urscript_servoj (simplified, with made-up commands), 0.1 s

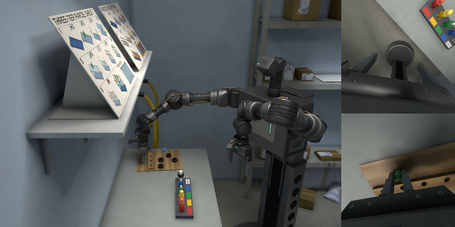R joints 85 47 -124 55 -56 18 -49, 552 -563 25, 0 0 -100, -45 -89 0, 20. L joints 120 18 -102 134 -68 18 -153, 369 117 286, 0 0 -100, 0 -100 0, 110. Torso joints 738. Base. Camera 1267 1041 1060, -46 -80 -37, -87 50 -1
right: servoj([1.4856, 0.8242, -2.1715, 0.9581, -0.9719, 0.3157, -0.8580])
right: rq_move(208)
left: servoj([2.0915, 0.3073, -1.7856, 2.3428, -1.1842, 0.3185, -2.6670])
left: rq_move(0)
set_torso([0.738])
set_base([0.000, 0.000, 0.0000])

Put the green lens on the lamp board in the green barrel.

right: servoj([1.5036, 0.8323, -2.1709, 0.9746, -0.9860, 0.3111, -0.8574])
right: rq_move(216)
set_base([0.000, 0.000, -0.0004])
